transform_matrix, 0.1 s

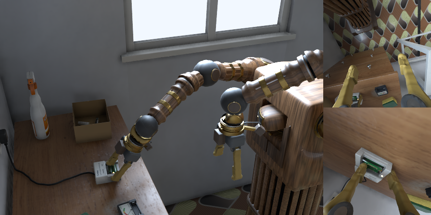R 703 -60 36, 52 -18 -83, -1 98 -22, 52. L 406 167 156, 0 0 -100, 0 100 0, 100. Camera 851 873 824, -28 -82 -51, -94 33 0
right matrix: -0.851 -0.013 0.525 0.703 -0.127 0.975 -0.182 -0.060 -0.509 -0.221 -0.832 0.036; gripper: 0.052
left matrix: -1.000 0.000 -0.001 0.406 0.000 1.000 0.002 0.167 0.001 0.002 -1.000 0.156; gripper: 0.100

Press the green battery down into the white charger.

right matrix: -0.856 -0.015 0.517 0.703 -0.122 0.977 -0.174 -0.060 -0.503 -0.212 -0.838 0.034; gripper: 0.067
